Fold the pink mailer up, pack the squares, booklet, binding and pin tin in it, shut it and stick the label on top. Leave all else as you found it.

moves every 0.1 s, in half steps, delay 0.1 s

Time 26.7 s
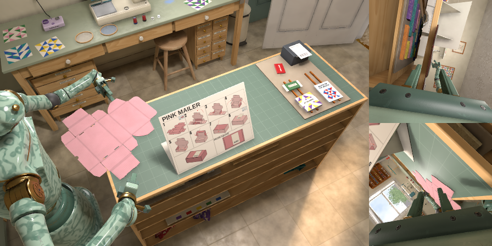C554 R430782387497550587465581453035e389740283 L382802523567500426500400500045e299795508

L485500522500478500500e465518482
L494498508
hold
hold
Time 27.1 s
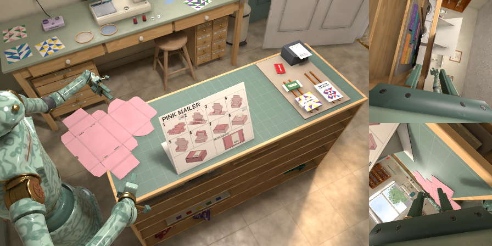C554 R430782387497550587465581453035e389740283 L380802526574500433500400500045e295798506

R498496500500500498500 L500496500
R498484500e496494499 L500484500e491478506
R498468499e493490498 L500468498501500498500e486458510
R497456497e491486498 L498454499e486444510
R498448499e491484498 L498448499e488444509
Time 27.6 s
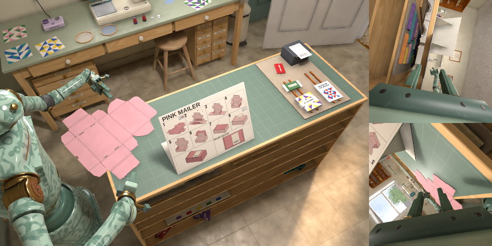C554 R430777387497550587466581452035e388738282 L380797526574500433499400499045e293790507

R500448500e492484500 L498448500e491446506
R500454500e492484502 L498456500e497450503
R498460500e494484501 L500460500e500452500
R500464500e495482503 L500462500e502454500
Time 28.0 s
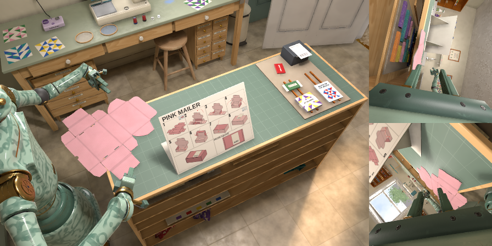C554 R430766387498550587466581452035e387734283 L380787526574500433499400499045e292779508

R500462500e495480503 L500460500e500454500
R498460500e495478503 L500460498e500454498
R500462500e495476503 L500460498e501452498
R500462500e495476505 L500462500e503450497
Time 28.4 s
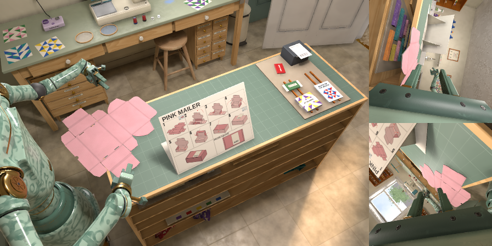C554 R430758387498550587466581452035e386730283 L380779526574500433499400499045e292769508

R500458500e495474503 L500460500e504450499
R500460500e497472505 L500460500e503452497
R500464500e497472505 L500466500e505454497
R500476500e497476505 L500476500499500502500e509456496
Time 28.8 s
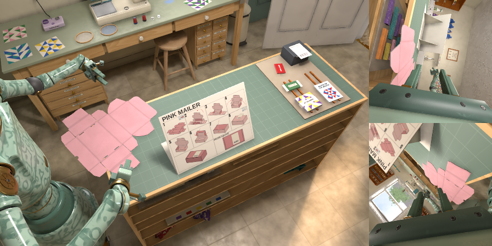C554 R430750387498550587466581453035e385724284 L380770526574500433499400499045e293759508

Le507472496
hold
hold
hold
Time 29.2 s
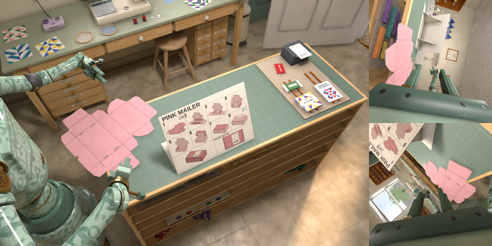C554 R430748387498550587466581453035e384722285 L380769526574500433500400500045e294755507

hold
R476518502501488498500 L501504494493504522500e504500499
R455540503503476497500 L503512487484508543506e510498498
R445552501503472497500 L504514483478506553500e509494502
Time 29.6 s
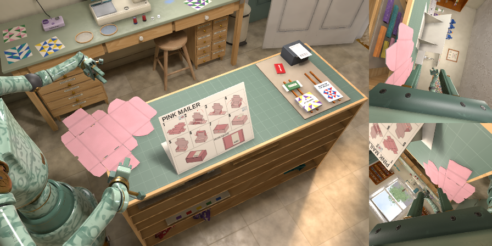C554 R427751388493549587469582451035e384725285 L380769525573505431511401504046e295755507

R442552500505474497500 L503514481476504553511e502490508
R438552499508474498500 L502514481474502552500
R436554499510476500500 L500514482474500552512
R436554499512478499500 L500512482474498552500
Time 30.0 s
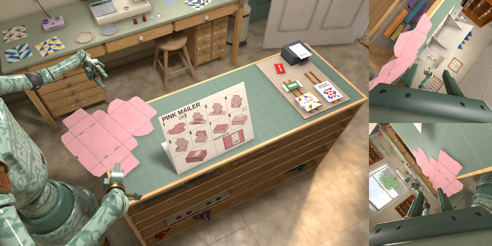C554 R415762387477545586481585450035e381731285 L381773521566518427547414521074e295753509

R436554499513480501500 L502514481472496552512
R436554499515482501500 L500514482472496552500
R436554499516484500500 L502514481472494552512
R436554499517488502500 L502514481472492552500
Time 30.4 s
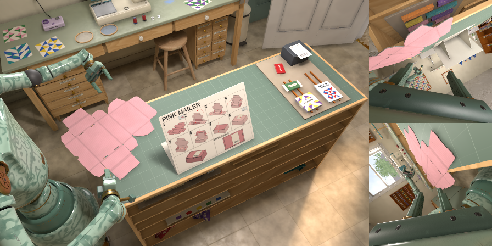C554 R401774387465536586487589457035e375739286 L381776517559527424574445538098e295751511

R436552501519490502500 L499514480472490554511
R437552503518494500500 L499512480474490554500
R440550507520498499500 L499512480474488552500
R443548510522500499500 L499512480474488552500
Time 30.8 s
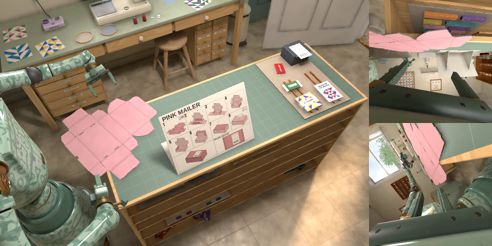C554 R388786388460524588489595469035e365749288 L382779513553533422584486552110e296749513

R448548513522504497500 L500512482476486553500
R453546520521508493500 L500512482476486553500
R459544527522510490500 L498512482476486553500
R467540535523514486500 L498512484476484553500
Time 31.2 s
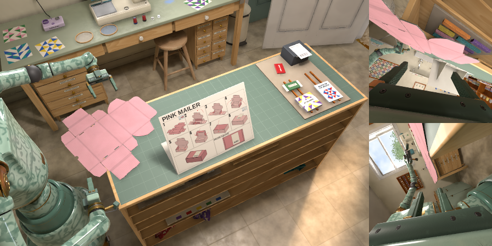C554 R378796391464510593492599486035e352760294 L382782509548537420576529559110e296747514

R477534539523516484500 L499510486479484548500
R486520526514510488500 L500506490487490530500
L499500496497496511500
hold
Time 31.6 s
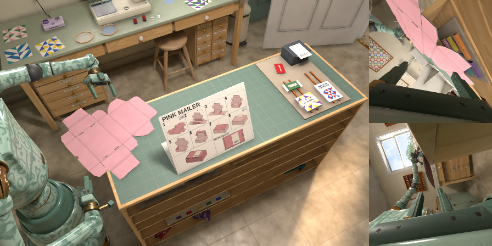C554 R373802397472500596500600500035e344766300 L382784506544540419558556559110e297746515

hold
L500500500
hold
R502500510
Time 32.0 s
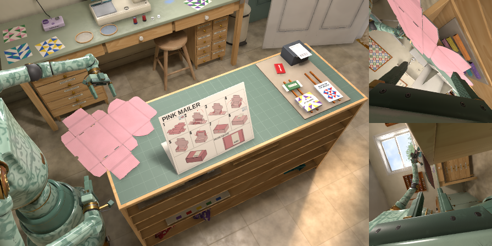C554 R373802397472501596500600499035e345766300 L382784506544540420558556560110e297746515

R505502530
R505504544
R506504550
R502504551500500500500
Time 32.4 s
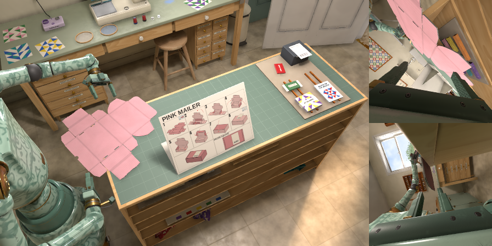C554 R374803404472500596500600499035e346770306 L382784506544540420558555560110e297746515

R492500551
R489498546500500500493
R490498533
R495500520
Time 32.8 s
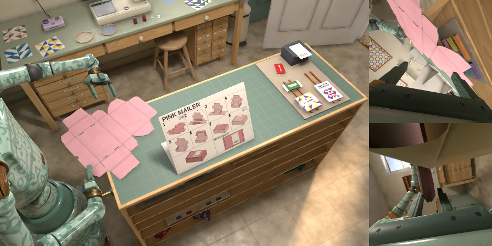C554 R373803414472500596500600500035e347773312 L382784506544540420558555560110e297746515

R496500509
hold
hold
R500500498500500500473
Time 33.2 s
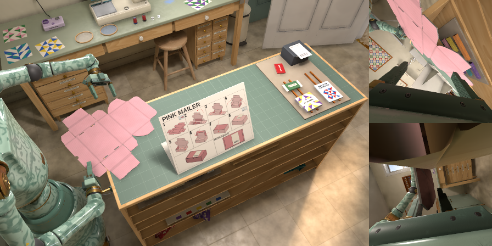C554 R372803416472500596500600500028e347773313 L382784506544540420558555560110e297746515

hold
hold
hold
hold
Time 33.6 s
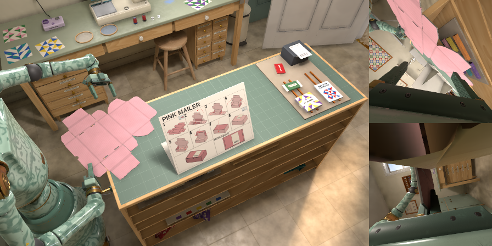C554 R372803416472500596500600500003e347773313 L382784506544540420558555560110e297746515

hold
R500492500487500514500
R502484500472500528500
R504476501459500541500
R505474505450500549500
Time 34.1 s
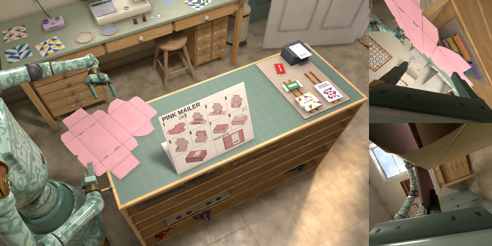C554 R373800416471512595482597482003e353769307 L382784506544540420558555560110e297746515

R508476506445498553500
R510478508443500553500
R517482510442502556500
R522484513444504555500
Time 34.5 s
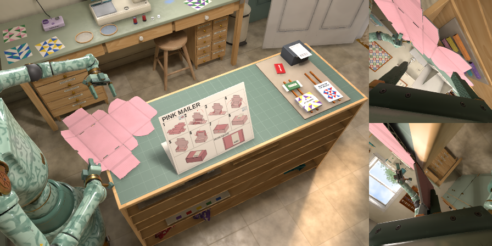C554 R375795419462535586449569449003e376758305 L382784506544540420558555560110e297746515

R529486516444508555500
R531488517445512555500
R531492517451514551500
R531496515459514543500
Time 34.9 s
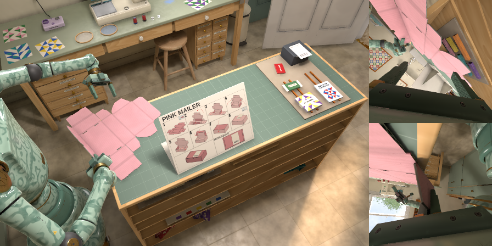C554 R381793422451548573427523436003e391750314 L382784506544540420558555560110e297746515

R525498510472512529500
R516500506485510516500
R507500502
R502500500
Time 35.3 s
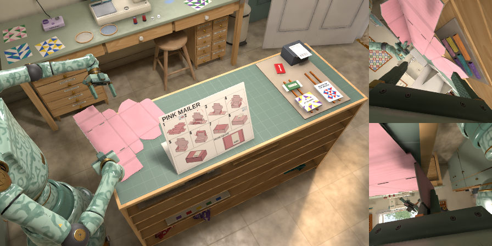C554 R385793424448550570421504439003e394749318 L382784506544540420558555560110e297746515

hold
hold
R501496498503502505500 L494500501
R503492495511502510500 L488502503498498500500
R504488493515500513500 L486504503498496500500
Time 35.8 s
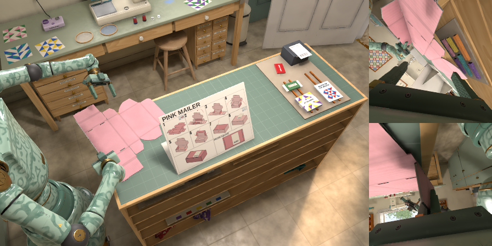C554 R385792423447546572420503439003e393750317 L381784507545540420558556560110e295746515

R504486493515500513500 L489504499498496500500
R504488493514502515500 L513508476
R504488493514502513500 L537514450
R503492495 L551518432
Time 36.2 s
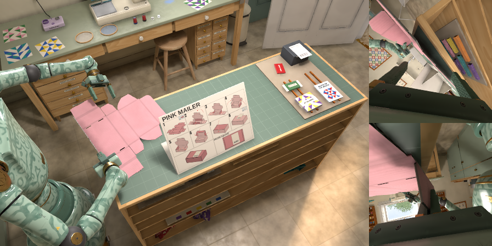C554 R387789422444533576420503440003e390752316 L383786502546539420557556560110e296748513

R501498498503500505500 L553516429
L547516431
L536510438
L519488450
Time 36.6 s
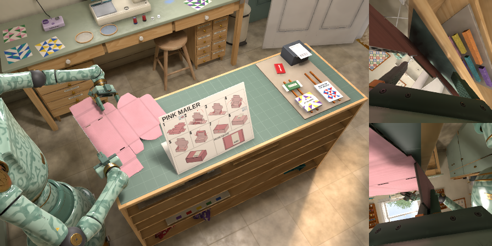C554 R387789422444532576420503440003e390752316 L393790488546539420557557560110e302752509

L502466465502498500495
L487462474
R498500500 L482468478500500500475
L488476486
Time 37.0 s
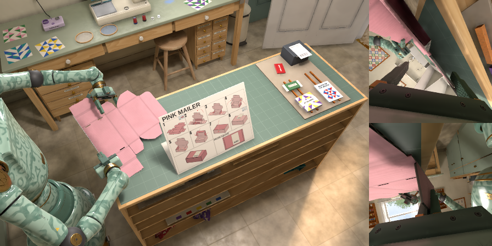C554 R387789422443531576420503440003e390752316 L392783481546540421556556561079e296751511

L496482493498502500471
L501488498
L503494497500500500468
L504498499
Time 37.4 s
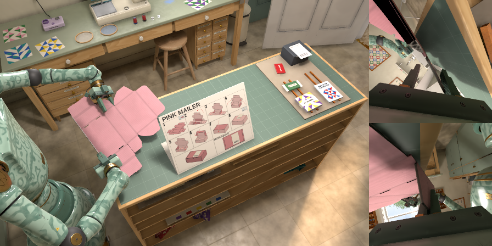C554 R387789421443531576421503439003e390752316 L392780481546540421556556561022e296750511

L502502501500500500478
L505494503
R498500500500502500500 L508488506503500495500
R500506498493502498500 L504498507507504478500
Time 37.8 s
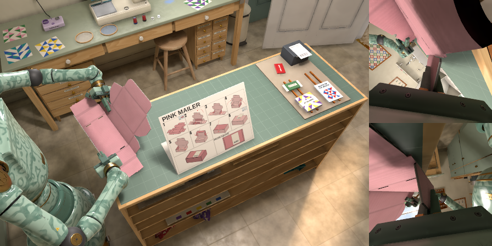C554 R387789423445531577419504441003e390753316 L393780480545539420556557560003e297750511

R502510500486502495500 L501516506512510458500
R509512502486506493500 L511526503515512451500
R516512504486510493500 L523528503513514453500
R522510505486512493500 L530530503511514454500
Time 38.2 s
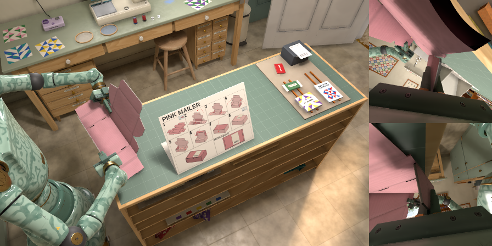C554 R389791424451541577417504445003e392751316 L395784480548532418576533557003e300755506

R522508505488512493500 L529530501510512456500
R516506504490510494500 L523528501509508463500
R511506503491508496500 L512522499507506471500
L504514499504502483500
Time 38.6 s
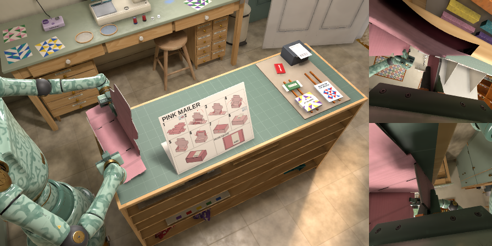C554 R392792425458549576413504450003e394748317 L400790480549525416585508552003e309758499

L502504500
hold
hold
R497504495498500500527
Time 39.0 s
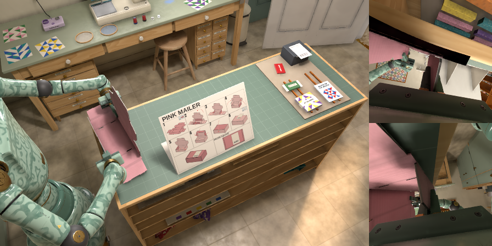C554 R393792425459549577413504450003e394748317 L400791480549525417585506552003e309758499

R492502494498500500540
R492498494496502501540
R495484497498502499535
R501464496 L498502499
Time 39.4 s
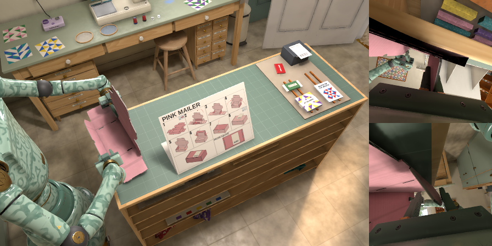C554 R392792424459550576413503451070e394747315 L400791480550524416585506552003e309758499

R507448494499498496500 L498506500
R517456496501488477500 L500508500
R524476498501476454496 L500506498
R529488499500472442500
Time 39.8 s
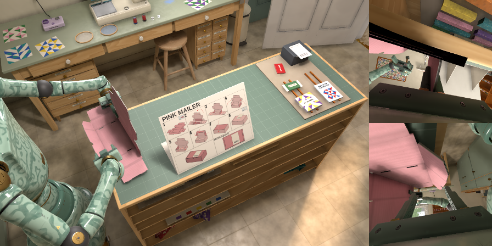C554 R395783424462557573419518444066e398742315 L401792480549524416585506552003e310758498

R529490499498472443488
R531492499496472443500
R531494499496472443489
R531496499494474444500
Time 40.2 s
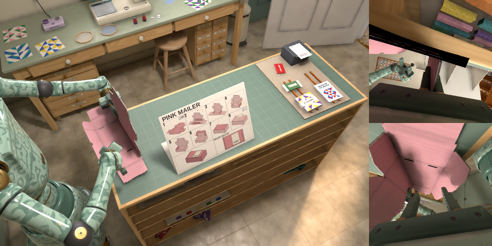C554 R401782423475572565447546429043e401737317 L400793480550524416585506552003e310758498

R533496498493476446488
R533494498491476447500
R533494498491476447489
R533494500490478449500
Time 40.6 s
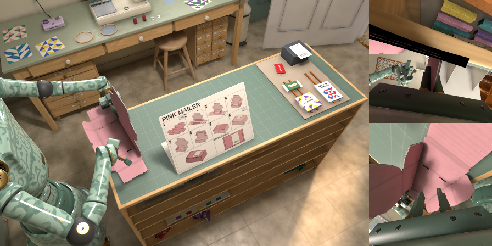C554 R408781423495581558482556419020e404735320 L400793480550524416585506552003e310758498

R533496500488478450489
R533496498488480450500
R533496498488480451492
R531496499486482452500
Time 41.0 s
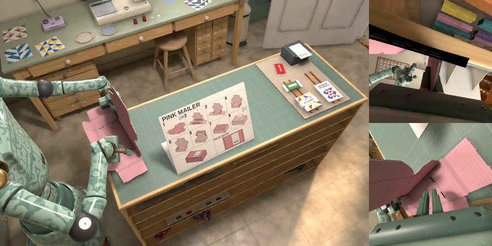C554 R415780423517584552515550414000e405734323 L400793480550524416585506552003e310758498

R533496498484484452500
R533496498484484452500
R531496499485486454500
R531496499483488455500
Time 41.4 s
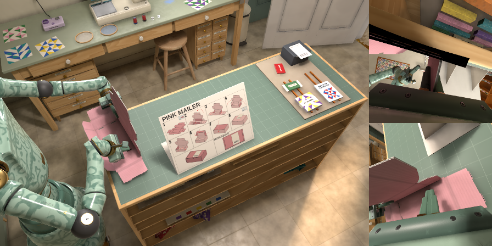C554 R422780423540579546539530413000e406734326 L400793480550524416585506552003e310758498

R533496498483488455500
R533500500481490455500
R529502501482492459500
R516500500489496474500
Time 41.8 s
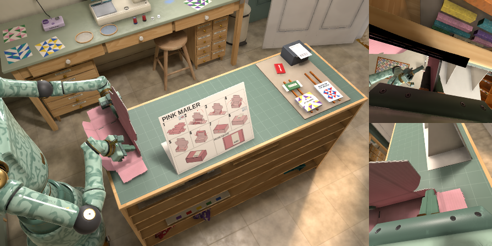C554 R429780423561569539551504414000e406737330 L400793480550524416585506552003e310758498

hold
hold
hold
L498506500
L498510500
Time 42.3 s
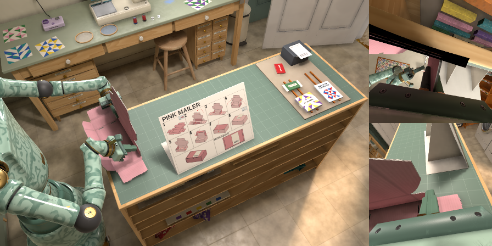C554 R430780423564567539552500414000e406737331 L400793480550524416585506552003e310759498

R500500500 L500508500
hold
hold
R520518514498498500500 L500504500
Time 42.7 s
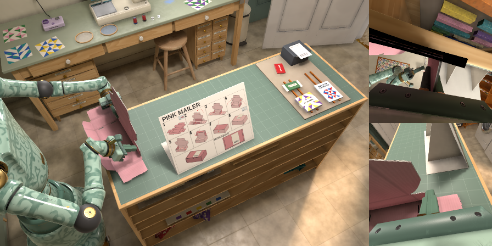C554 R430780423564567539552500414000e406737331 L400793480550523416585506552003e310758498

R539536525498496500500
R544544528e504502526 L500502500
R536542522
R507534511498500507500
